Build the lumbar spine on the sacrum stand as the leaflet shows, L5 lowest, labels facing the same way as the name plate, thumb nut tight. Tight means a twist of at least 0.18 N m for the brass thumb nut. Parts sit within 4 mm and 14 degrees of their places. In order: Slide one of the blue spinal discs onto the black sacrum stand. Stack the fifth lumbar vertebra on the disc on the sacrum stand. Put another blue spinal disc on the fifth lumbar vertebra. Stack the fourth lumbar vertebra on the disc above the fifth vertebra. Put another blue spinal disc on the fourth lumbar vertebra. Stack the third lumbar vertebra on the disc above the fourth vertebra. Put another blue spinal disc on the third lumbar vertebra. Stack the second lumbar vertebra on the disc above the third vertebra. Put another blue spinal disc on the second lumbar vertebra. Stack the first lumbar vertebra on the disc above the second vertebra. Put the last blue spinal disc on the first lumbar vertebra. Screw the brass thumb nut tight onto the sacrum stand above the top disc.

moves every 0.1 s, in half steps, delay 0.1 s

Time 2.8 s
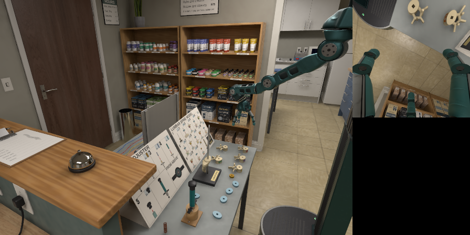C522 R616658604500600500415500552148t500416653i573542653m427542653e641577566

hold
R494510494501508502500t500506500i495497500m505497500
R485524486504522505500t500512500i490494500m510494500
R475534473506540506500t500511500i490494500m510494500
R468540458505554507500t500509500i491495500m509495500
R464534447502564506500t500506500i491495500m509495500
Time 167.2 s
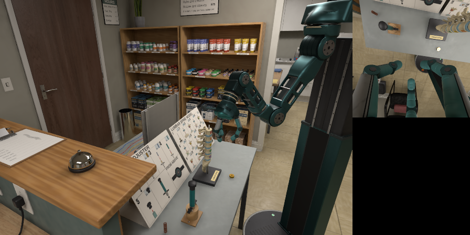C522 R546607447499600500576500566048t500468652i528516652m472516652e605594473

B493500503
B486500506
B478500508
B470500511
B462500514
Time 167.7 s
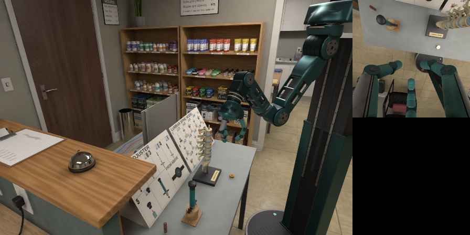C522 R554607447500600500574500567048t500468652i528516652m472516652e614594474

B456499517
B449499519
B444499521
B439499522
B435499525
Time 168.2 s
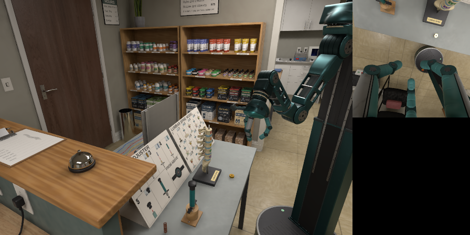C522 R580607448500600500570500572048t500468652i528516652m472516652e634594478

R503498501 B431498526
B428498528
B426498528
B425498528
B425498529
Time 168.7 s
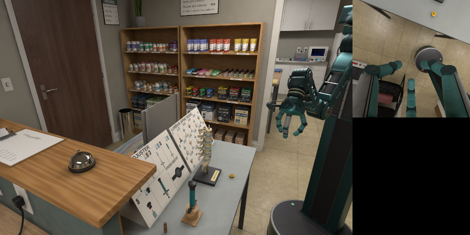C522 R623607454499600500561500579048t500468652i528516652m472516652e677594491

B425498528
B426498528
B428498527
B432498525
B436498524
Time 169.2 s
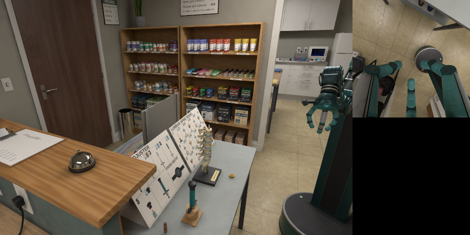C522 R663606463499600500553500585048t500468652i528516652m472516652e712594505

B440499522
B446499519
B451499518
B458499517
R497502499 B465499513
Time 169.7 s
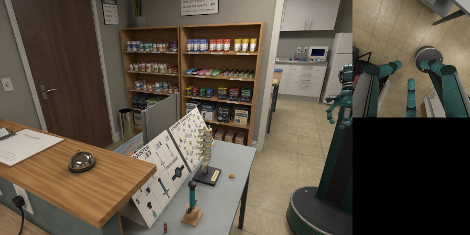C522 R691606473499600500547500588048t500468652i528516652m472516652e737594518

B472499510
B480500507
R495502498 B487500504
hold
B499500498
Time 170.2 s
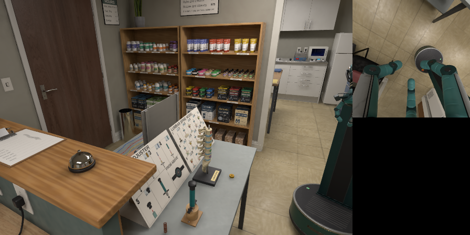C522 R700606477499600500545501589048t500468652i528516652m472516652e745594523

B501500491
B500500483
B499500475
R501498504 B499500468
B498500460
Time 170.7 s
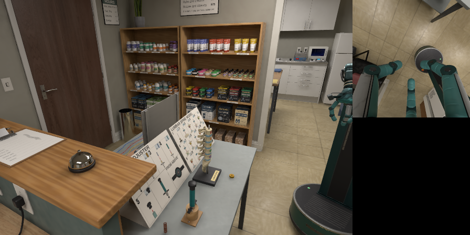C522 R695607482499600500550500587048t500468652i528516652m472516652e743594525

R499500503 B498500454
B498500448
B498500442
R498500501 B498500437
B498500431
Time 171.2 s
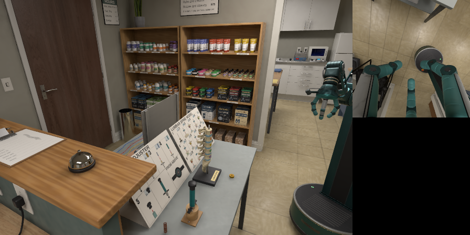C522 R681607505500600500567500575048t500468652i528516652m472516652e736594538

B497500427
B497500423
B497500420
B497500417
R500500500 B496500415
